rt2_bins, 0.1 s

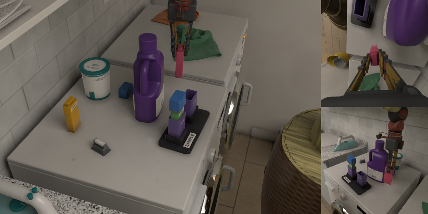R 618 -121 180, 1 0 -100, 87 49 1, 25. Camera 30 858 835, 44 -64 -62, -82 -57 0

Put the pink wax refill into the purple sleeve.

0 115 136 137 128 129 118 231
